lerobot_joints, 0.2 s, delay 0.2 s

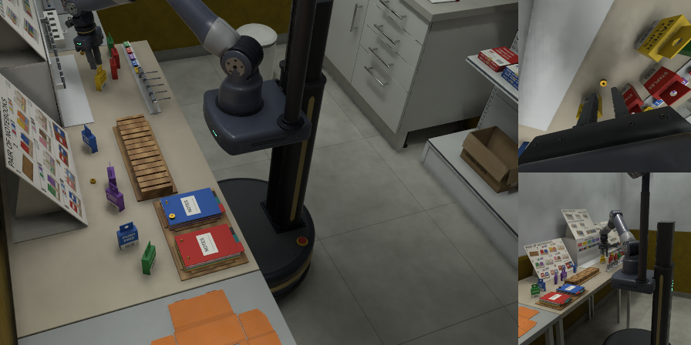R joints 42 59 56 0 74 -2, 469 -376 64, -12 10 -99, -64 -77 0, 27. Torso joints 507. Base. Camera 652 1420 1182, -32 -66 -68, -92 38 7
{"j1.pos": 42.5, "j2.pos": 59.0, "j3.pos": 56.1, "j4.pos": -0.3, "j5.pos": 73.6, "j6.pos": -2.3, "grip.pos": 25, "t1.pos": 507.4, "forward.pos": 0.0, "left.pos": 0.0, "turn_left.pos": 0.0}

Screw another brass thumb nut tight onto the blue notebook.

{"j1.pos": 42.3, "j2.pos": 59.5, "j3.pos": 57.0, "j4.pos": -0.6, "j5.pos": 71.9, "j6.pos": -2.3, "grip.pos": 25, "t1.pos": 507.4, "forward.pos": 0.2, "left.pos": -0.2, "turn_left.pos": 0.0}
